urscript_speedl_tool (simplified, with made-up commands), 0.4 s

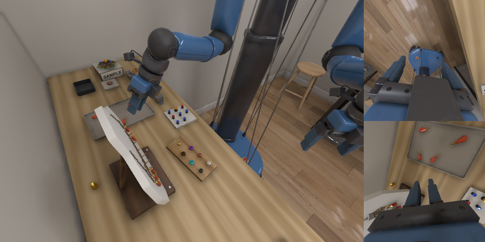R -137 385 405, -43 89 -12, 37 30 88, 22. L 427 387 268, 0 100 0, -99 0 13, 94. Base. Camera 509, 3 74 67, 100 -4 0

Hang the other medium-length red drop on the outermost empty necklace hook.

right: speedl(in_tool([0.125, -0.059, 0.178, -0.74, -0.54, 0.91]), a=5)
right: rq_move(194)
left: speedl(in_tool([0.000, 0.000, 0.000, 0.00, 0.00, 0.00]), a=5)
left: rq_move(0)
set_base([0.000, 0.000, 0.000])
